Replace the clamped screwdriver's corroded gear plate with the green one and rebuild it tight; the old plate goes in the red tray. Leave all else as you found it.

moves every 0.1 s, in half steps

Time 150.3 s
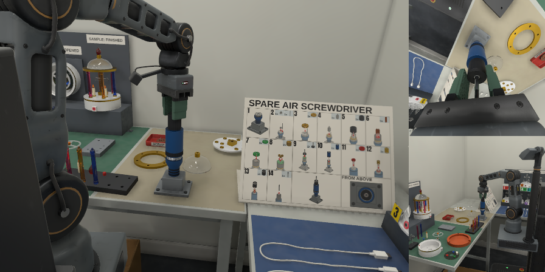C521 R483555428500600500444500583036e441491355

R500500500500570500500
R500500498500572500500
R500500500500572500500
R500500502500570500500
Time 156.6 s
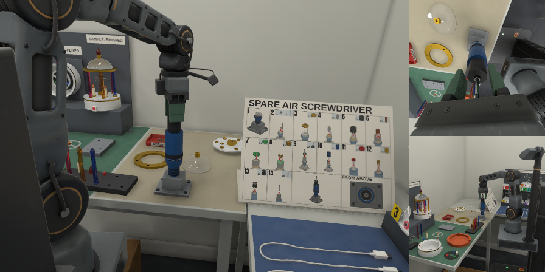C521 R483557428500600500541500409046e441491355

R500500500500410500500
R500500500500454500500
hold
hold
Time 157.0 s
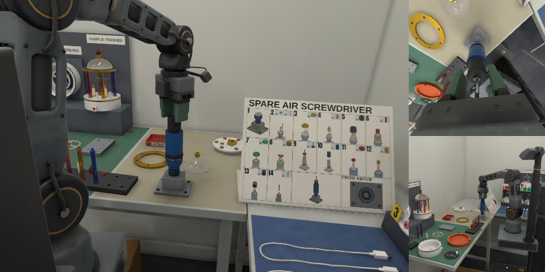C521 R483557428500600500574500433046e441491355

hold
R500500500500500500475
hold
hold
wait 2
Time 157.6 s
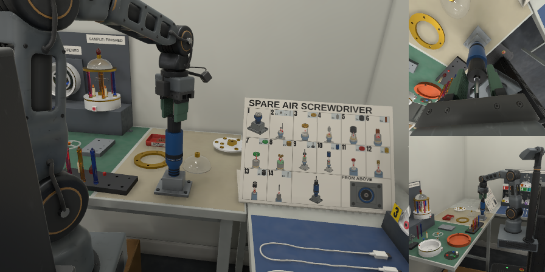C521 R483557428500600500574500433036e441491355

hold
hold
hold
R500500500500524500500
R500500500500566500500
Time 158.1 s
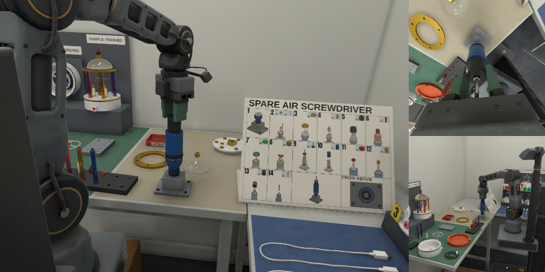C521 R483557428500600500570500429036e441491355

R500500500500596500500
R500500500500606500500
R500500500500608500500
R500500500500608500500
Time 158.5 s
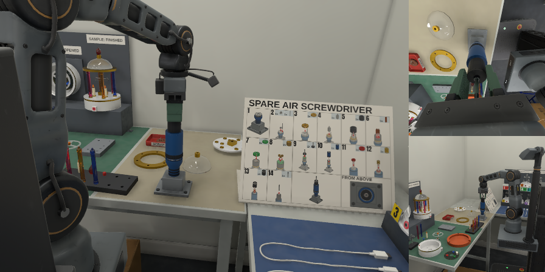C521 R483557428500600500505500400036e441491355

R500500500500608500500
R500500500500608500500
R500500500500608500500
R500500500500608500500
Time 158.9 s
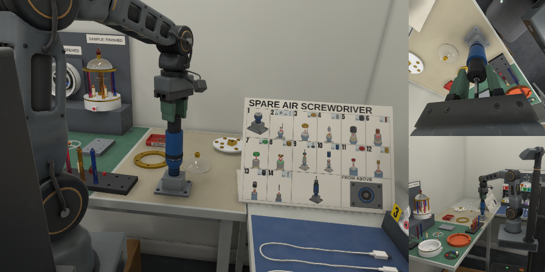C521 R483557428500600500433500425036e441491355

R500500500500608500500
R500500500500608500500
R500500500500608500500
R500500500500608500500
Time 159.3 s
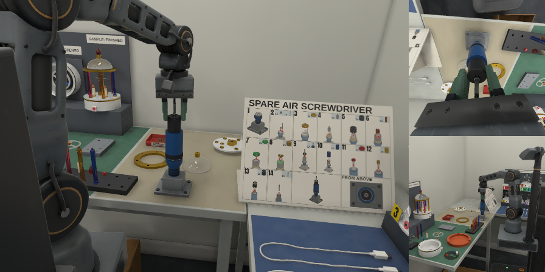C521 R483557428500600500400500493036e441491355

R500500500500608500500
R500500500500608500500
R500500500500608500500
R500500500500608500500
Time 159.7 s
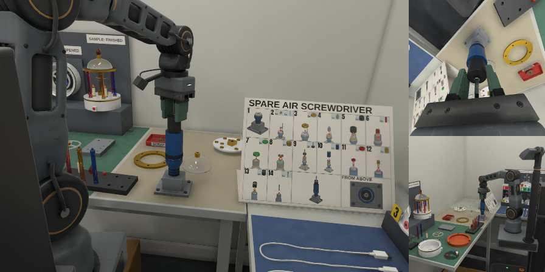C521 R483557428500600500424500566036e441491356

R500500500500608500500
R500500500500610500500
R500500500500608500500
R500500500500606500500
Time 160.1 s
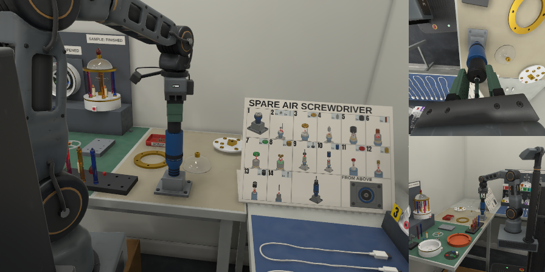C521 R483557428500600500492500600036e441491356

R500500500500608500500
R500500500500610498500
R500500500500608498500
R500500500500606500500
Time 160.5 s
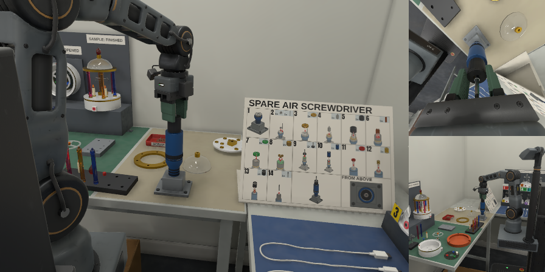C521 R483557428500600500564500577036e441491355

R500500502500608500500
R500500502500608500500
R500500500502608499500
R500500500502608499500
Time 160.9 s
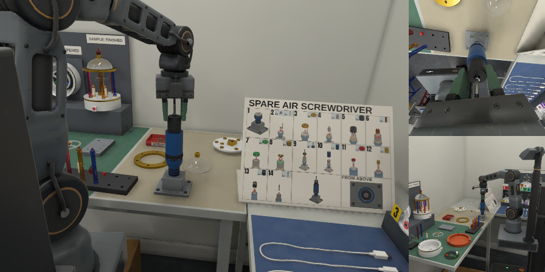C521 R483557428500600500600500509036e441491355

R500500502500586500500
R500500502500544500500
hold
hold
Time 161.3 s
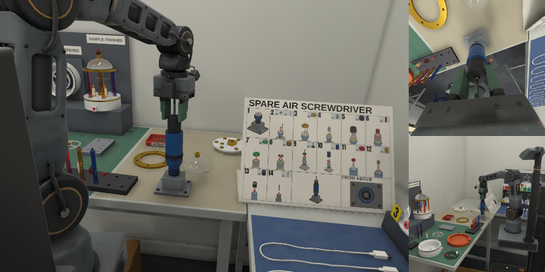C521 R483557428500600500596500471036e441491355

R500500500500500500511
hold
hold
hold
hold
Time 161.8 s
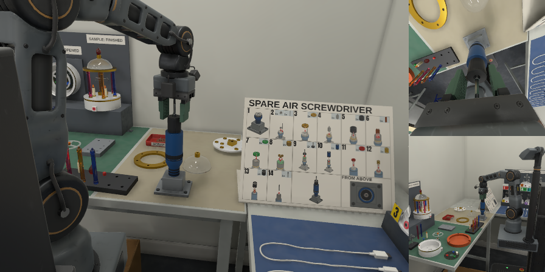C521 R483557428500600500596500471047e441491355

hold
R500500500500492500500
R500500500500454500500
R500500500500412500500
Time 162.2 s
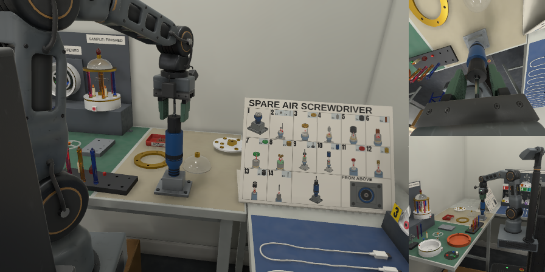C521 R483557428500600500599500483047e441491355

R500500500500388500500
R500500500500384500500
R500500500500384500500
R500498500500386500500
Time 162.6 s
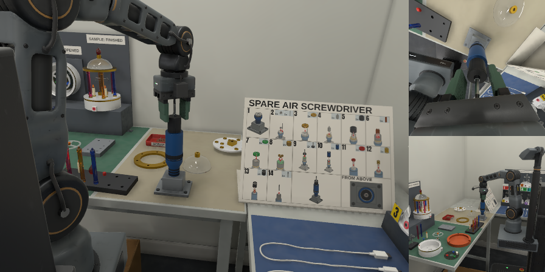C521 R483557428500600500579500561047e441491355

R500498500500386500500
R500500500500386500500
R500500500500384500500
R500500500500382500500
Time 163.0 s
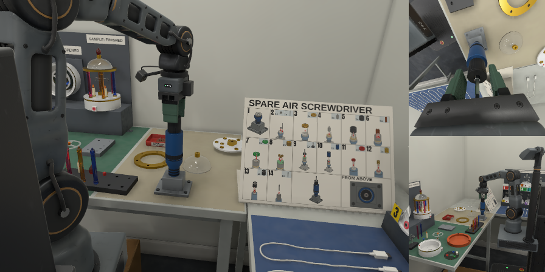C521 R483557428500600500509500600047e441491355

R500500500500384500500
R500500500500386500500
R500500500500384500500
R500498500500384500500
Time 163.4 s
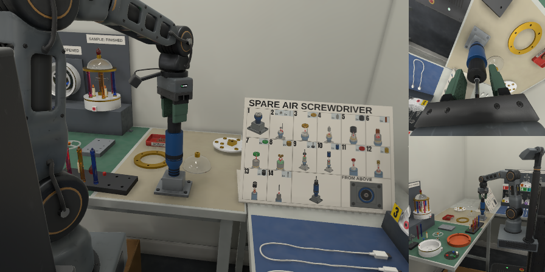C521 R483557428500600500432500574047e441491355

R502500500500384500500
R501500502498384500500
R500500502498384500500
R498500500500386500500
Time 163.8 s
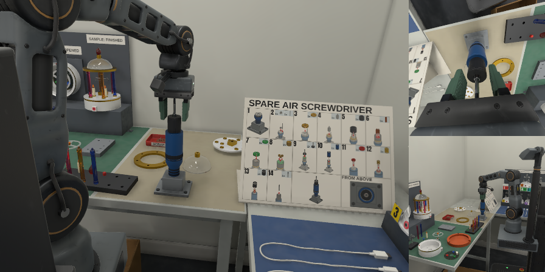C521 R483557428500600500400500498047e441491356

R500500498500386500500
R500500500500384500500
R500500500500384500500
R500500500500384500500
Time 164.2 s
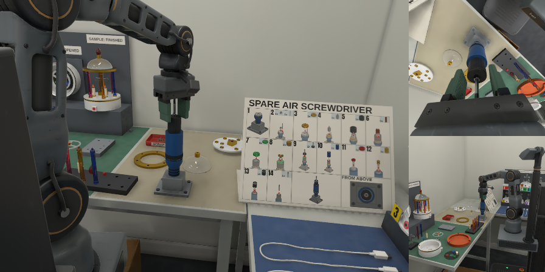C521 R483557428500600500434500425047e441491355

R500498500500384500500
R500500500500384500500
R500500500500384500500
R500500500500384500500
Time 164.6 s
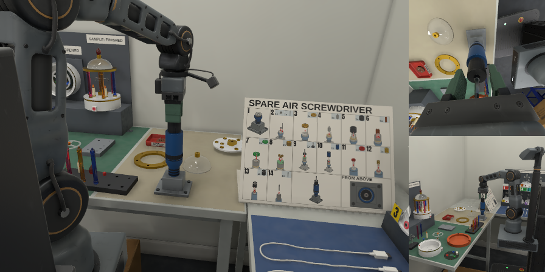C521 R483557428500600500511500401047e441491355

R500500500500386500500
R500500500500392500500
R500500500500432500500
R500498500500474500500
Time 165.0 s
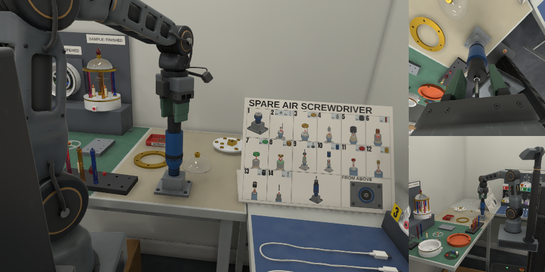C521 R483557428500600500573500431047e441491355

hold
R500500500
R500500500500500500474
hold
R500500500
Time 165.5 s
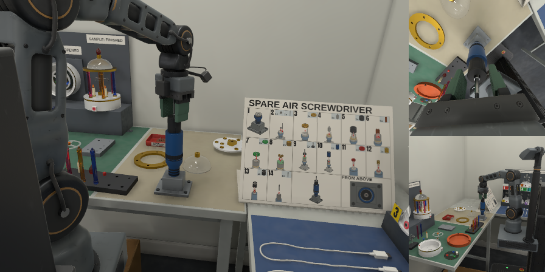C521 R483557428500600500574500433045e441491355

hold
hold
hold
R500500500500508500490
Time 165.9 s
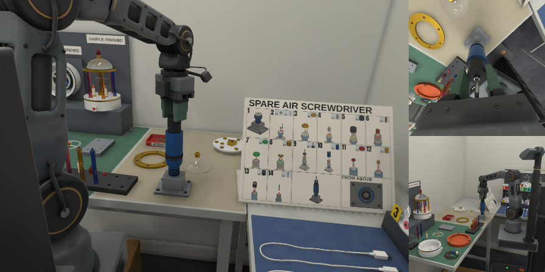C521 R483557428500600500574500433036e441491355

R500500500500544500490
R500500500500582500490
R500500500500604500500
R500500500500608500500
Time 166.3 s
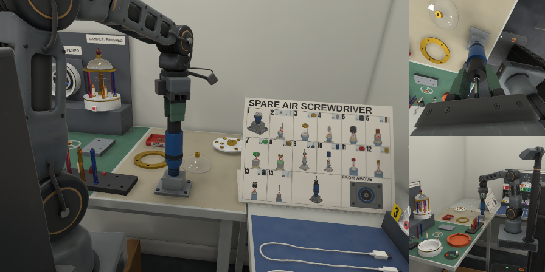C521 R483557428500600500534500406035e441491355

R500500500500608500500
R500500500500608500500
R500500500500608500500
R500500500500608500500
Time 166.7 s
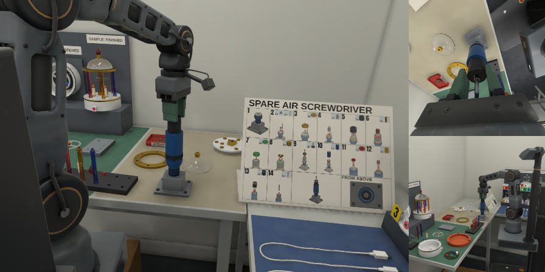C521 R483557428500600500458500409035e441491355

R500500500500608500500
R500500500500608500500
R500500500500608500500
R500500500500608500500
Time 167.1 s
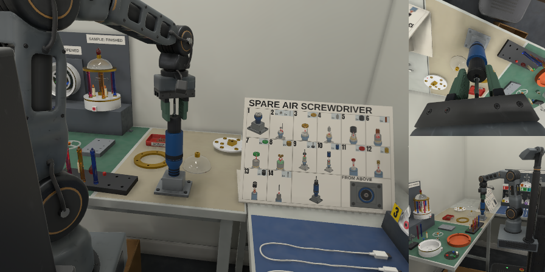C521 R483557428500600500406500465035e441491355

R500500500500608500500
R500500500500608500500
R500500500500608500500
R500500500500608500500
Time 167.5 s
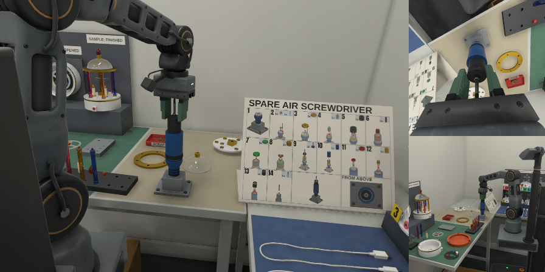C521 R483557428500600500409500541035e441491355

R500500500500608500500
R500500500500608500500
R500500500500608500500
R500500500500608500500
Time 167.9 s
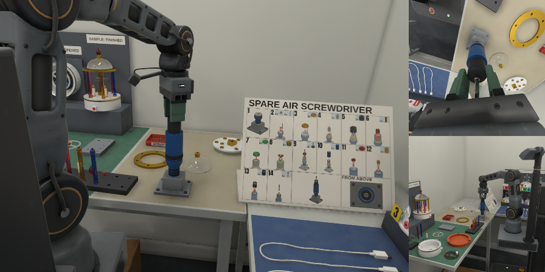C521 R483557428500600500463500593035e441491355

R500500500500608500500
R500500500500608500500
R500500500500608500500
R500500500500608500500
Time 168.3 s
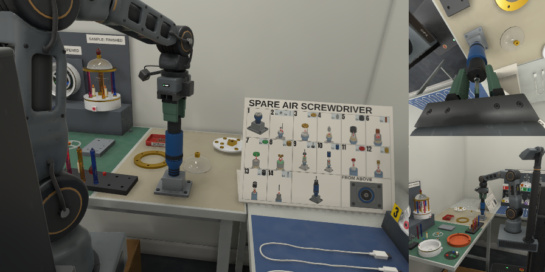C521 R483557428500600500540500592035e441491355

R500500500500606500500
R500500500500608500500
R500500500500608500500
R500500500500608500500
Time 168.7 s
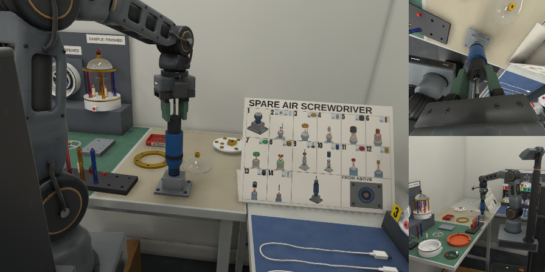C521 R483557428500600500593500538035e441491355

R500500500500608500500
R500500500500600500500
R500500500500564500500
R500500500500526500500
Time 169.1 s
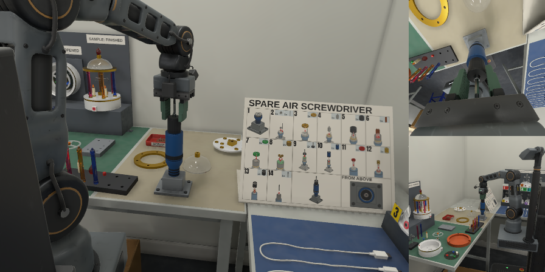C521 R483557428500600500596500473035e441491355

hold
hold
R500500500500500500511
hold
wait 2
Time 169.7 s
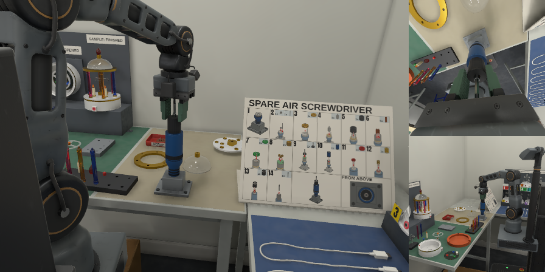C521 R483557428500600500596500471038e441491355

hold
hold
R500500500500492500500
R500500500500454500500
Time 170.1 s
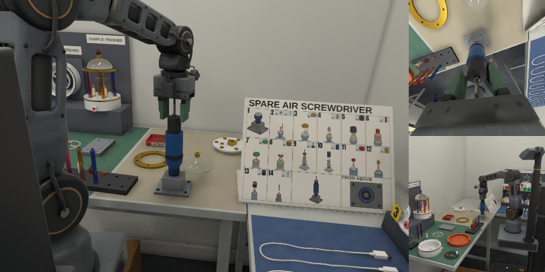C521 R483557428500600500596500473046e441491355

R500500500500412500500
R500500500500390500500
R500500500500384500500
R500500500500384500500
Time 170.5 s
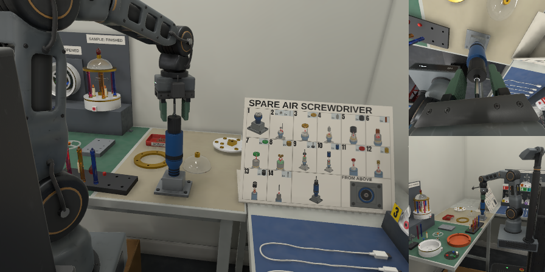C521 R483557428500600500590500543046e441491355

R500500500500384500500
R500500500500384500500
R500500500500384500500
R500500502500384500500
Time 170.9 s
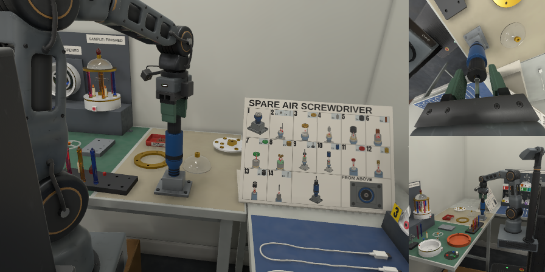C521 R483557428500600500529500596046e441491355

R500498502500384500500
R500498500500384500500
R500500500500384500500
R500500500500384500500
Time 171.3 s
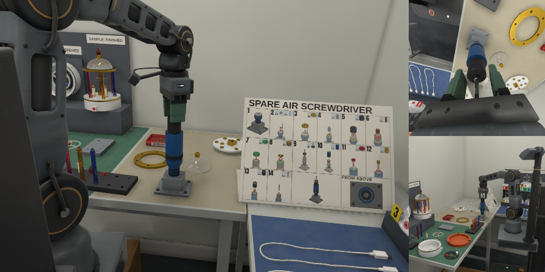C521 R483557428500600500448500586046e441491355

R500500500500386500500
R500500500500384500500
R500500500500384500500
R500500500500384500500
